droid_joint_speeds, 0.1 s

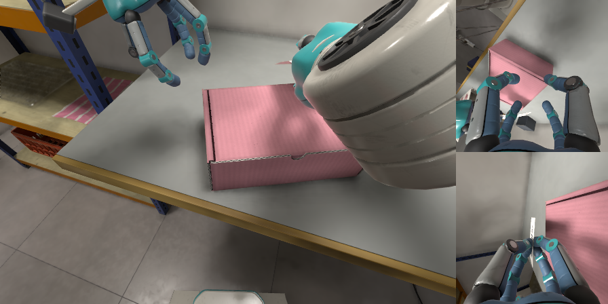R joints 83 23 -113 121 17 -110 -3, 430 -115 941, 89 -17 -41, -20 66 -72, 0, tips 0 -5 123, 8 0 123, 0 7 123, -8 0 122. L joints 75 45 -81 99 95 -57 -35, 438 77 936, -4 -40 -92, 17 90 -40, 54, tips 0 34 123, 34 0 123, 0 -34 123, -34 0 123. Torso joints 502. Base. Head 1 51. Camera 152 4 1090, 63 1 -78, 2 -100 0

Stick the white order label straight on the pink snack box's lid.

[-0.23, -0.33, -0.02, -0.07, 0.03, -0.17, 0.03, 1.00, 0.000, 0.000, 0.000, 0.000, 0.000, 0.000, 0.000, 0.000, 0.000, 0.000, 0.000, 0.000, 0.47, -1.19, -0.28, -0.95, -0.43, -0.47, -0.26, 0.56, 0.000, 0.000, 0.000, 0.000, 0.000, 0.000, 0.000, 0.000, 0.000, 0.000, 0.000, 0.000, 0.000, 0.000, 0.000, 0.00, 0.00, 0.00]
